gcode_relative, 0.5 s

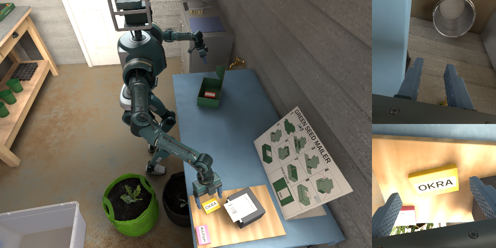R 377 -763 56, 16 -34 -93, 90 43 0, 94. L 429 295 62, 31 3 -95, -13 99 -1, 30. Base. Camera 273 -1117 975, 1 65 -76, 100 -1 0

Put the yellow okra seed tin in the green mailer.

T1 G91 G1 X4.0 Y-6.6 Z-24.1 A0.3 B0.0 C0.0 S94.1
